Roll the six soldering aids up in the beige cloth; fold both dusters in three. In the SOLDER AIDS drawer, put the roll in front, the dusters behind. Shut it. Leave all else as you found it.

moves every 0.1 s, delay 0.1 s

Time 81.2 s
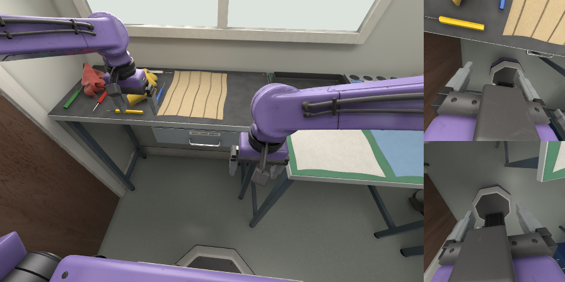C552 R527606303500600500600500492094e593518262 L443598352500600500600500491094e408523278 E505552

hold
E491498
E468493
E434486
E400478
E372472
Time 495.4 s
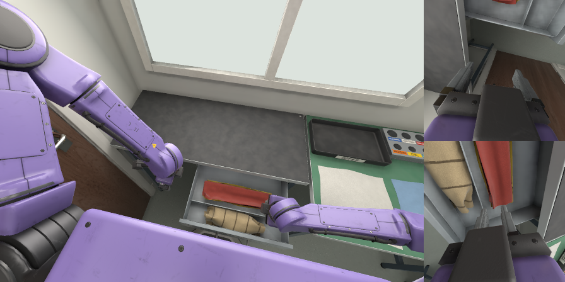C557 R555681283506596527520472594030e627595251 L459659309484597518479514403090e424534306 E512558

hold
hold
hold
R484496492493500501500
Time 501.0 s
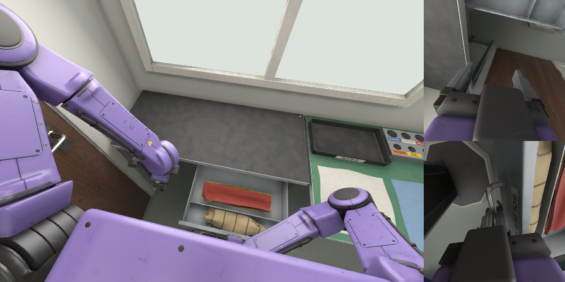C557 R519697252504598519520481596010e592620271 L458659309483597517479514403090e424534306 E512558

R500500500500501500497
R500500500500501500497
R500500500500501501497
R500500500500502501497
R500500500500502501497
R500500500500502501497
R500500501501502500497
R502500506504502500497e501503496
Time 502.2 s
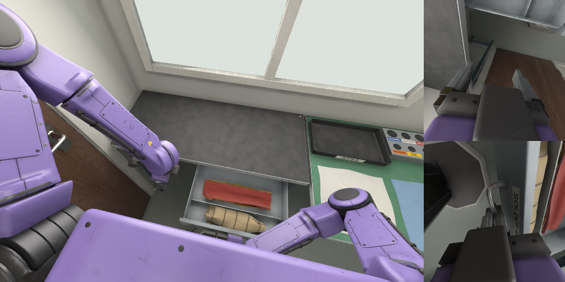C557 R520697257505595530518470594010e592621271 L458659309483597517479514403090e424534306 E512558

R507500529511502497500
R508500530510502497500
R508500532510502497500
R508500533510502498500
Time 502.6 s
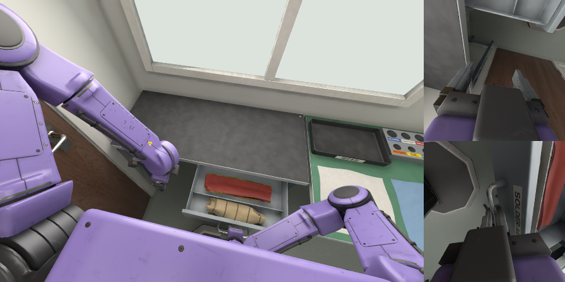C557 R522697265507592539517461590010e591619273 L458659309483597518479514403090e424534307 E512558

R508500533510502498500e503496503
R508500533509502498500
R508499533509502498500
R508499533509502498500
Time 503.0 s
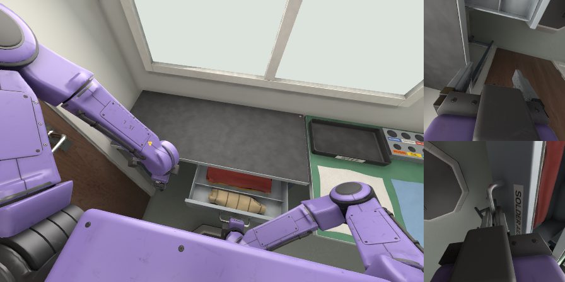C557 R524697276509587548517452586010e592617275 L458659309483597518479514403090e424534306 E512558

R508499533509502498500
R508499533509502498500
R508499533509502498500e501495503
R507499530508502499500e501496502
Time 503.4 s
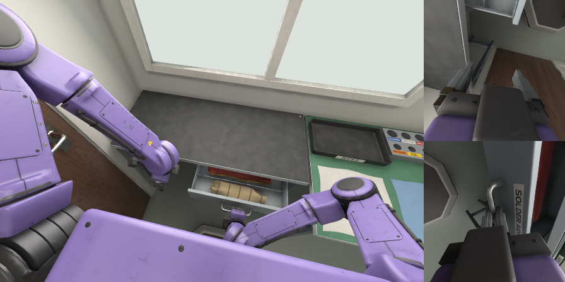C557 R526697286511582556516443581010e592614277 L458659309483597517479514403090e424534306 E512558

R507499529507502499500e501496502
R507499527506502499500e501496503
R507500526505502499500
R506500526505502499500
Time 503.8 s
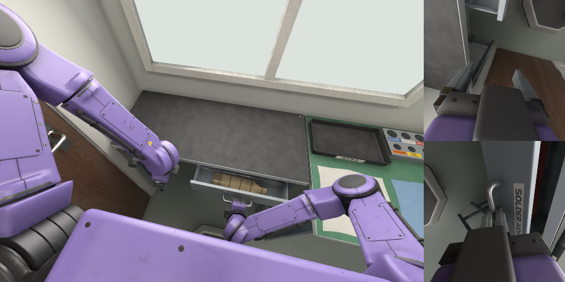C557 R528696296512578561515437577010e592612278 L458659309483597517479514403090e424534306 E512558

R506499526506502499500
R506499524505502499500
R505499522505502500500
R505499519504502500500
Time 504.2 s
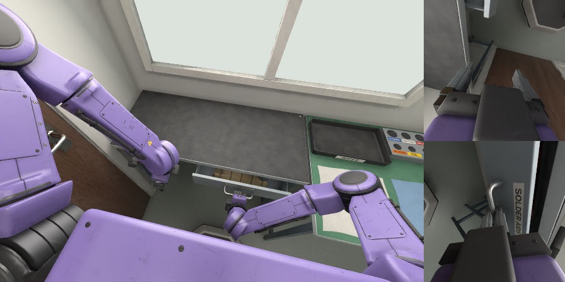C557 R529696302513575565514434574010e592610280 L458659309483597517479514403090e424534306 E512558

R504500516504502500500
R504500514
R503500512503502500500
R503500509
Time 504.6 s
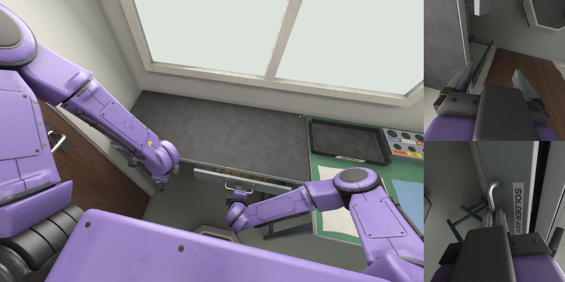C557 R530696307514573567514431571010e591609281 L458659309483597518479514403090e424534306 E512558

hold
hold
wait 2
R502500503501502500497
R502500505501502500497
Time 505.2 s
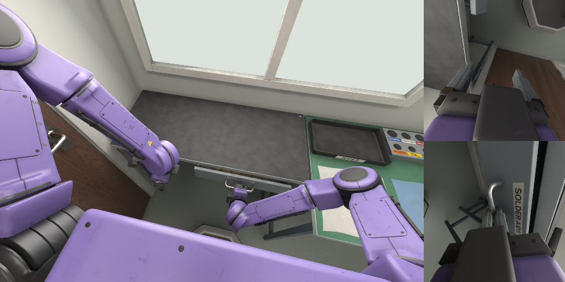C557 R530696308514572568514431571010e591609281 L458659309483597517479514403090e424534306 E512558

R503500507
R503500507
R503500507501503501500
R503500507
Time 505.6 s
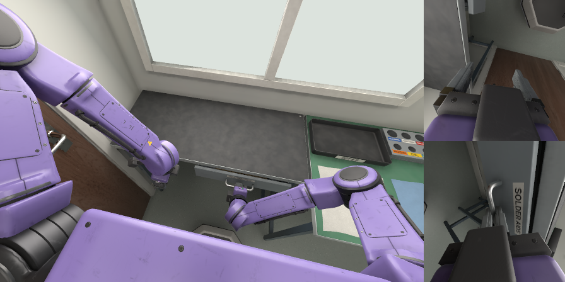C557 R531696310514572568514430570010e591608281 L458659309483597517479514403090e424534306 E512558

R504500508502503501500e501503497
R504500508
R504500508
R504500507
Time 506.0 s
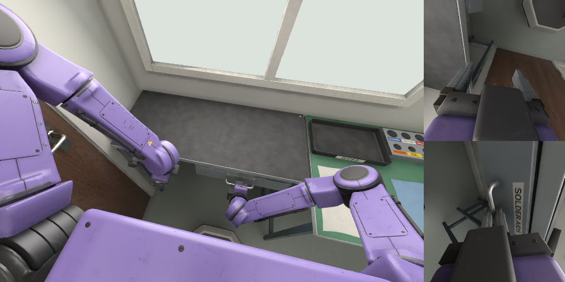C557 R531696313514571569514429570010e591608281 L458659309483597517479514403090e424534306 E512558

R503500505501503501500
hold
hold
hold
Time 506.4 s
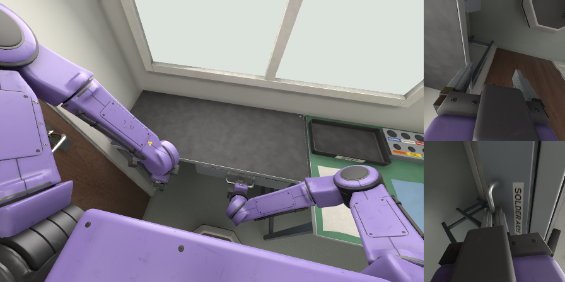C557 R532696314514571569514429569010e591608282 L458659309483597518479514403090e424534307 E512558

R504500503501504501518
R504500502502505501500
R503501500
hold
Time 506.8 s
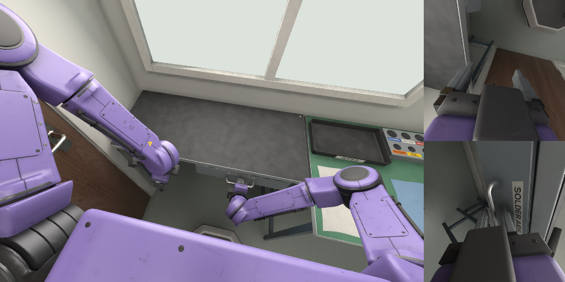C557 R532696313516570569516429568027e591609281 L458659309483597517479514403090e424534306 E512558

hold
R503499501
R501495496
R500489491
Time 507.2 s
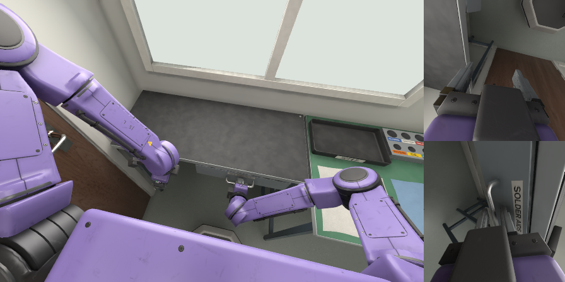C557 R532696313516570570517429568027e591609281 L458659309483597518479514403090e424534306 E512558

R497485486
R496483483500500500503
R497482481499500500500
R500481478497500500520
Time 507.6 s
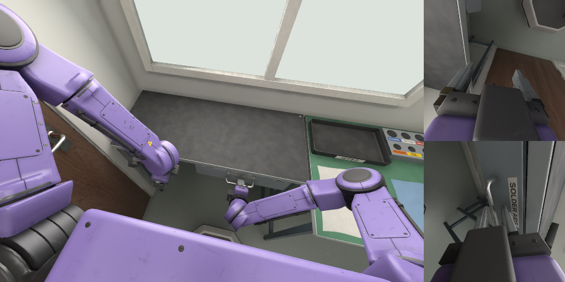C557 R531691308516570569518429568031e593608280 L458659309483597517479514403090e424534306 E512558

R508478473493500501500e521492492
R517476467489500502520
R525474462486500504500
R528473460485500504519
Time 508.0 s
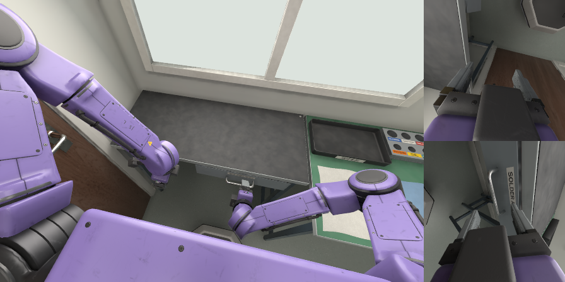C557 R535684299515577562519436575071e601604277 L458659309483597517479514403090e424534306 E512558

R529472459484500504500
R527474461484500504500e540469476
R519481471488500503500
hold
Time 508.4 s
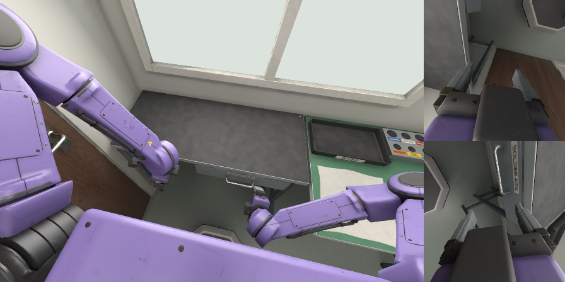C557 R544675287511587549521450584090e614594271 L458659309483597517479514403090e424534306 E512558

hold
R501499499
hold
hold
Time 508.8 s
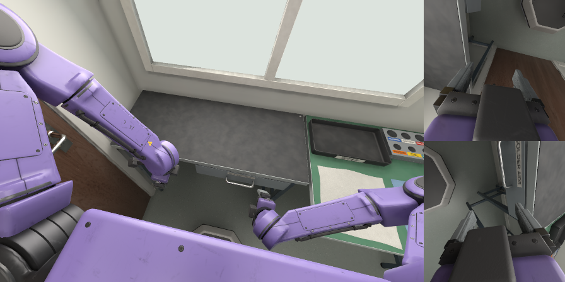C557 R545675285510588547521452585090e616593269 L458659309483597517479514403090e424534306 E512558

hold
hold
hold
hold
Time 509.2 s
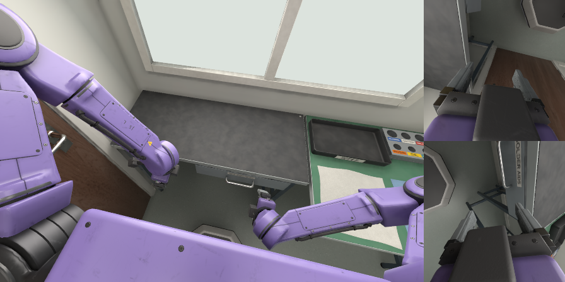C557 R545675285511588547521452585090e616593270 L458659309483597517479514403090e424534306 E512558

hold
hold
hold
hold
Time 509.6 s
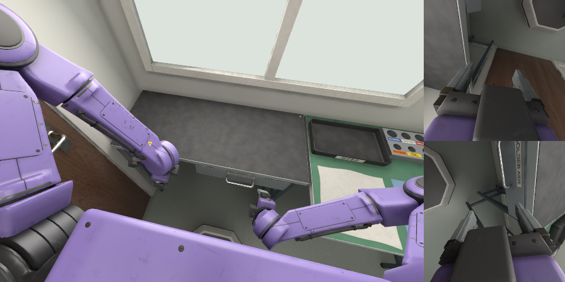C557 R545675285511588547521452585090e616593270 L458659309483597517479514403090e424534306 E512558

done
